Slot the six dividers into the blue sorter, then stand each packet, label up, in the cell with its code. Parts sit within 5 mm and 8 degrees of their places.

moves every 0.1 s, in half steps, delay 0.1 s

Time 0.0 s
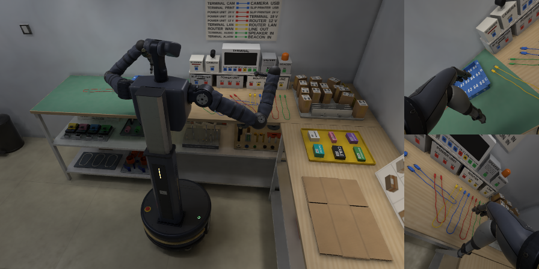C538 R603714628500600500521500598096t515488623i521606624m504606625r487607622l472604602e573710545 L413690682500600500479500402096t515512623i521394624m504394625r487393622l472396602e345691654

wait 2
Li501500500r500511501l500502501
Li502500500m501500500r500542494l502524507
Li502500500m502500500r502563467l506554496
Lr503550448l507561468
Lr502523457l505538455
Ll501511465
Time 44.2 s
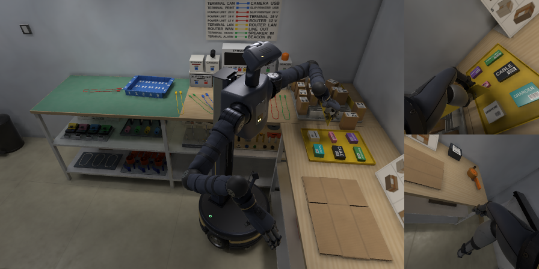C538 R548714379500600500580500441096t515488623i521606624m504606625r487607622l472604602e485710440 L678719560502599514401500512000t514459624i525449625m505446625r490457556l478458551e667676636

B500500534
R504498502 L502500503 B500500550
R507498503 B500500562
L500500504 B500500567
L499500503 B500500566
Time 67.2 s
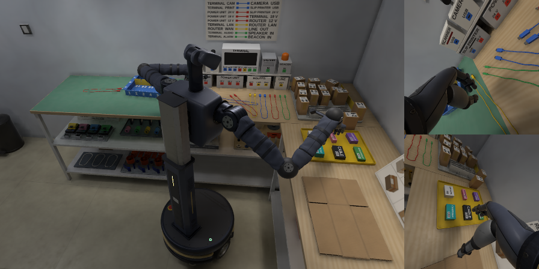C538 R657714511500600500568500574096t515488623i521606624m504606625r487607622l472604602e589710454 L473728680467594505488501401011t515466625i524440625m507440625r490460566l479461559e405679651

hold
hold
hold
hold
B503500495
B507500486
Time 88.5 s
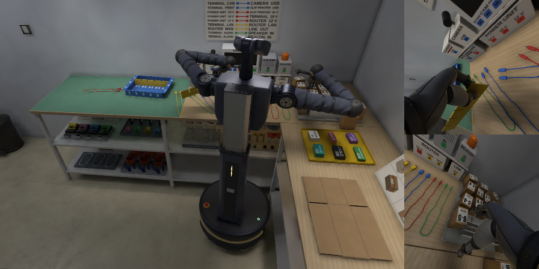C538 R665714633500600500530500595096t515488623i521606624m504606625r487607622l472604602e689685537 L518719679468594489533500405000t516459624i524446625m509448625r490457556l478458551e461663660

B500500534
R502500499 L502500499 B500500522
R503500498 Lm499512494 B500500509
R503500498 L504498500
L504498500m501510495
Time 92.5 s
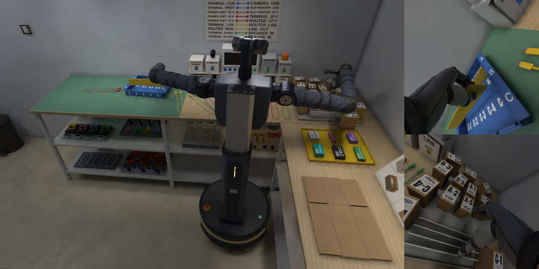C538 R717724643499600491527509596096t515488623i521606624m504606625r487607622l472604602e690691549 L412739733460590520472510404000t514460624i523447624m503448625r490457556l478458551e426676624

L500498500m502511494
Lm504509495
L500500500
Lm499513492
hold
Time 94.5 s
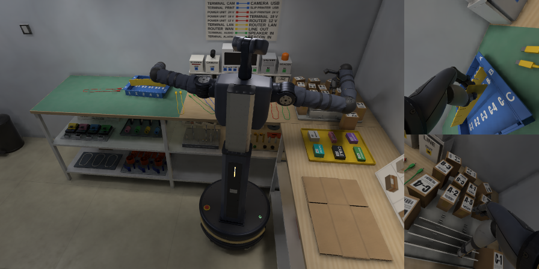C538 R717725643499600491527509596096t515488623i521606624m504606625r487607622l472604602e690691549 L412739734458589518471505404000t515460624i523447624m507448625r490457556l478458551e427676626

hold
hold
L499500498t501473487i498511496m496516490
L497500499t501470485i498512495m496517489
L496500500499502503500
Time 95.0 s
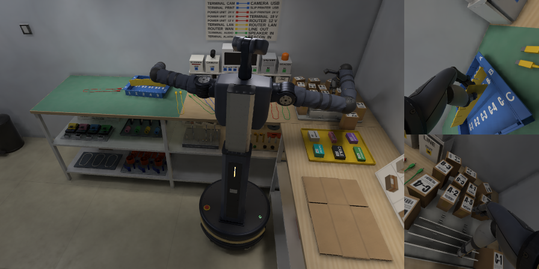C538 R717725643499600491527509596096t515488623i521606624m504606625r487607622l472604602e690691549 L412739734458589518471505404000t515460624i524447625m507448625r490457556l478458551e427676626

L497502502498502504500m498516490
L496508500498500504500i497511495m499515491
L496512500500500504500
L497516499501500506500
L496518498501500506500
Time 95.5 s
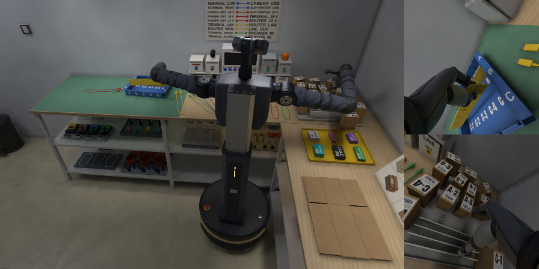C538 R717725643498600491527509596096t515488623i521606624m504606625r487607622l472604602e690691549 L412741734455587518470504405000t515460624i525447625m506448625r490457556l478458551e428676627

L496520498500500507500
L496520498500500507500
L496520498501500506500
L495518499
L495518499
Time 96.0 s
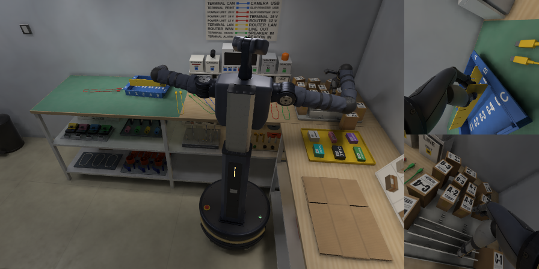C538 R717725643498600491527509596096t515488623i521606624m504606625r487607622l472604602e690691549 L413745734451585518470503405000t515460624i525447625m506448625r490457556l478458551e428677628

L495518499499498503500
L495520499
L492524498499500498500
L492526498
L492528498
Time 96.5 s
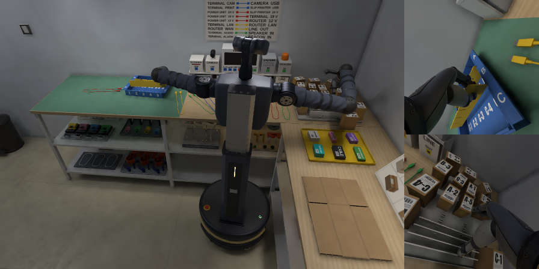C538 R717725642498600492527509596096t515488623i521606624m504606625r487607622l472604602e690691549 L413746734451585519470505405000t514459624i525447625m506448625r490457556l478458551e429678628

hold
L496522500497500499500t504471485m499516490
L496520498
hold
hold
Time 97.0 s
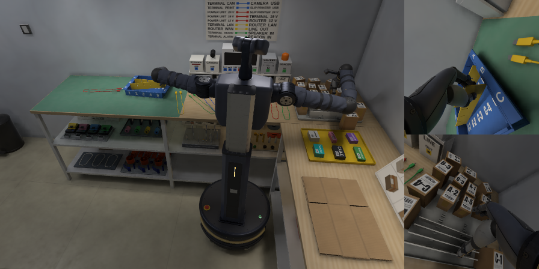C538 R717725642498600492527509596096t515488623i521606624m504606625r487607622l472604602e690691549 L412747734451585519470504405000t513459623i525447625m505448625r490457556l478458551e429678629

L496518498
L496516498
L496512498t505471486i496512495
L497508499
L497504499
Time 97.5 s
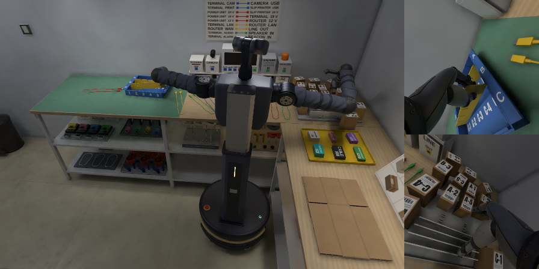C538 R717725643498600491527509596096t515488623i521606624m504606625r487607622l472604602e690691549 L412747734451585518470504405000t514459623i525447625m505448625r490457556l478458551e429678628

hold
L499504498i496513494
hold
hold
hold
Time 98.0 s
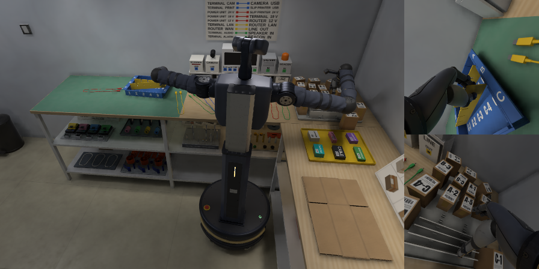C538 R717724643499600491527509596096t515488623i521606624m504606625r487607622l472604602e690691549 L412747734451586518470503405000t514459624i524447625m505448625r490457556l478458551e429678628

Lt502485494i498507497m500508495
Lt501500500i501500500m500501500
Lt500501500i500498500m500499500
Lt500502500i500497500m500497500
Lt500503500i500496500m500496500
Lt500505500i500495500m500494500r500501502l500501501
Lm500495500r500503503l500500503
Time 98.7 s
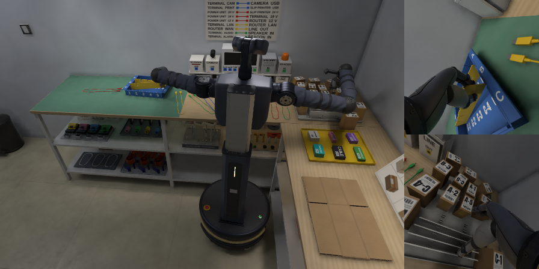C538 R717724643499600491527509596096t515488623i521606624m504606625r487607622l472604602e690691549 L412748734451585518470503405007t514464624i524442625m506443625r490458556l478458551e429678628

Lt501503500r500502506l500501504
Lr500501504l501502506
Lm501499500
Lr500500502l500500502
Lr500500502l500500502
L496500500499500498500r500500502
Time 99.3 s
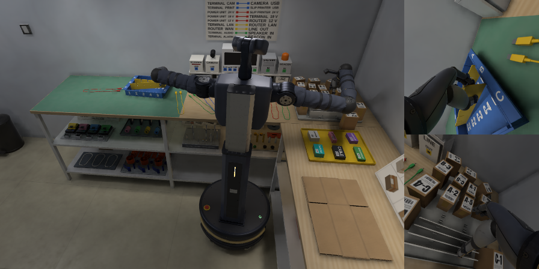C538 R717724643499600491527509596096t515488623i521606624m504606625r487607622l472604602e690691549 L412748734451585518470503405012t515467624i524440625m506439625r490460562l478460558e429678628

L489500502496498498500r500500502
L480500505495496496500r500500502
L470498509492494495500r500500502
L461498510490492495500
L458500512489492493500
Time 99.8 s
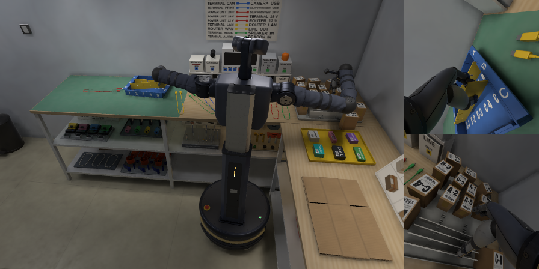C538 R717724643499600491527509596096t515488623i521606624m504606625r487607622l472604602e690691549 L407748735454588512474499404012t515467624i524440625m507439625r490460565l478461559e431678633

L456500513489492493500
L459498513490492495500
L467498511492494495500
L475500506493496497500
L487500501496498498500
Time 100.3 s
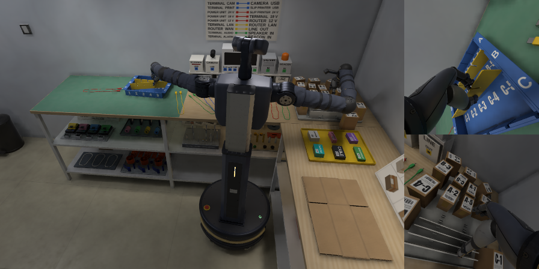C538 R717725643499600491527509596096t515488623i521606624m504606625r487607622l472604602e690691549 L397748737458591501480492402012t515467624i524440625m507439625r490460566l478461559e441683643

L496500500
hold
hold
hold
hold
Lt500497500i500504500m500505500
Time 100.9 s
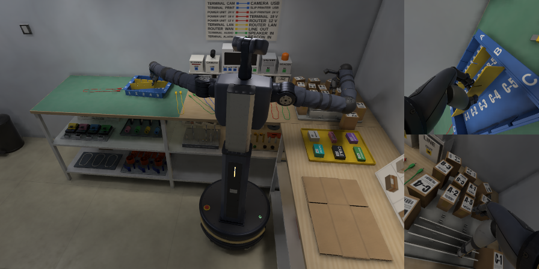C538 R717725643499600491527509596096t515488623i521606624m504606625r487607622l472604602e690691549 L396748737459591500480491402012t515467624i524440625m507439625r490460566l478461559e442684645

hold
Lt500497500i500504500m500505500
Lt500497500i500504500m500505500
Lt500497500i500504500m500505500
Lt500497501i500504501m500505500
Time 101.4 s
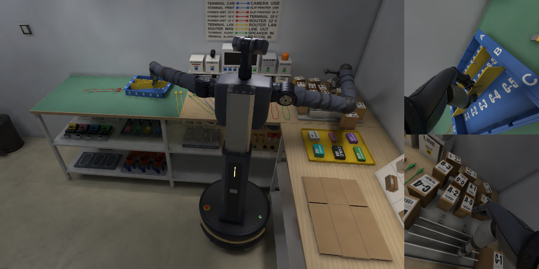C538 R717724643499600491527509596096t515488623i521606624m504606625r487607622l472604602e690691549 L396748737459591500480491402002t515463624i524446625m507446626r490460566l478461559e442684645

Lt500500499i499501500m500501499
Lt501490496i498504498m499505497r500500499l501500499
Lt502480491i498508495m499509494r500500497l501500497
Lt503475489i498511495m499512494
Li498510495m499512493r500500497
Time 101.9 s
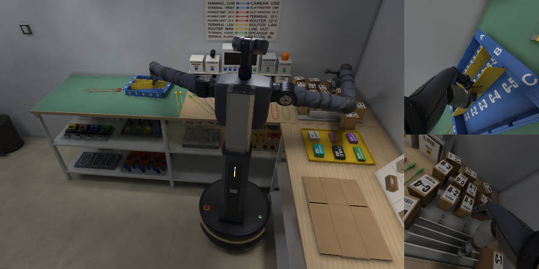C538 R717724643499600491527509596096t515488623i521606624m504606625r487607622l472604602e690691549 L396748737459591500480491402000t515461623i524448624m508448625r490460563l479460557e442684645

Lr500500497l500500498
L500498500m496512493l500500498
L500496500499500503500i497509496r500500497l500499498
L503492501501500506500
L504488500503500510500r500499497l500499498e481474484
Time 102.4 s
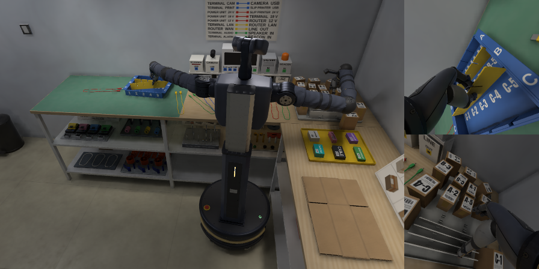C538 R717725643499600491527509596096t515488623i521606624m504606625r487607622l472604602e690691549 L396747737457590500480491402000t515460623i523448624m506447625r490460559l479460554e441683644

L504486500503500510500
L502490499502500508500
L498494501501502506500m499513493r499499499l500499498
hold
L496498500
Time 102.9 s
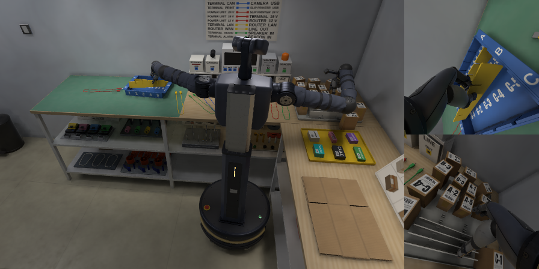C538 R717725643499600491527509596096t515488623i521606624m504606625r487607622l472604602e690691549 L397745738451587502480491402000t515460623i523447625m503448625r490459557l478458551e438679641

Li498511495r500499499
hold
hold
L497500499
L499494498
L499488498
